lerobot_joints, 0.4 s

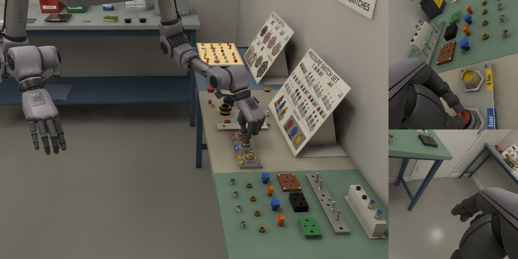R joints -22 12 135 6 -76 9, 350 -300 213, 0 0 -100, 100 0 0, 96, tips 15 -12 123, 26 105 124, 5 106 125, -16 106 122, -40 102 103. L joints -7 11 94 10 -50 2, 439 342 57, 0 0 -100, -100 -1 0, 0, tips 14 -36 124, 21 -53 126, 5 -43 68, -12 -41 60, -27 -39 54. Torso joints 694. Base. Camera 1361 -521 781, -72 49 -49, 56 83 1
{"right_j1.pos": -21.6, "right_j2.pos": 11.9, "right_j3.pos": 135.0, "right_j4.pos": 6.4, "right_j5.pos": -76.0, "right_j6.pos": 8.5, "right_grip.pos": 100, "right_thumb_x.pos": 15.0, "right_thumb_y.pos": -12.1, "right_thumb_z.pos": 123.0, "right_index_x.pos": 25.9, "right_index_y.pos": 105.5, "right_index_z.pos": 124.4, "right_middle_x.pos": 5.0, "right_middle_y.pos": 106.4, "right_middle_z.pos": 125.3, "right_ring_x.pos": -16.1, "right_ring_y.pos": 106.3, "right_ring_z.pos": 121.7, "right_little_x.pos": -39.7, "right_little_y.pos": 102.1, "right_little_z.pos": 103.2, "left_j1.pos": -7.4, "left_j2.pos": 11.4, "left_j3.pos": 94.4, "left_j4.pos": 10.1, "left_j5.pos": -49.9, "left_j6.pos": 1.7, "left_grip.pos": 0, "left_thumb_x.pos": 14.1, "left_thumb_y.pos": -35.7, "left_thumb_z.pos": 124.2, "left_index_x.pos": 20.9, "left_index_y.pos": -52.6, "left_index_z.pos": 126.0, "left_middle_x.pos": 5.0, "left_middle_y.pos": -43.5, "left_middle_z.pos": 67.5, "left_ring_x.pos": -11.5, "left_ring_y.pos": -41.3, "left_ring_z.pos": 59.7, "left_little_x.pos": -27.4, "left_little_y.pos": -38.8, "left_little_z.pos": 54.2, "t1.pos": 693.7, "forward.pos": 0.0, "left.pos": 0.0, "turn_left.pos": 0.0}

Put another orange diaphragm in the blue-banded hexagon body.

{"right_j1.pos": -21.6, "right_j2.pos": 11.9, "right_j3.pos": 135.0, "right_j4.pos": 6.4, "right_j5.pos": -76.0, "right_j6.pos": 8.6, "right_grip.pos": 100, "right_thumb_x.pos": 15.0, "right_thumb_y.pos": -12.0, "right_thumb_z.pos": 123.1, "right_index_x.pos": 25.9, "right_index_y.pos": 105.4, "right_index_z.pos": 124.4, "right_middle_x.pos": 5.0, "right_middle_y.pos": 106.3, "right_middle_z.pos": 125.3, "right_ring_x.pos": -16.1, "right_ring_y.pos": 106.2, "right_ring_z.pos": 121.8, "right_little_x.pos": -39.7, "right_little_y.pos": 102.0, "right_little_z.pos": 103.2, "left_j1.pos": -7.3, "left_j2.pos": 11.2, "left_j3.pos": 93.4, "left_j4.pos": 10.0, "left_j5.pos": -49.0, "left_j6.pos": 1.5, "left_grip.pos": 0, "left_thumb_x.pos": 17.1, "left_thumb_y.pos": -41.7, "left_thumb_z.pos": 123.2, "left_index_x.pos": 20.0, "left_index_y.pos": -46.4, "left_index_z.pos": 123.8, "left_middle_x.pos": 5.0, "left_middle_y.pos": -43.4, "left_middle_z.pos": 68.2, "left_ring_x.pos": -11.4, "left_ring_y.pos": -41.3, "left_ring_z.pos": 59.6, "left_little_x.pos": -27.1, "left_little_y.pos": -38.7, "left_little_z.pos": 55.0, "t1.pos": 693.6, "forward.pos": 0.1, "left.pos": -0.1, "turn_left.pos": 0.0}
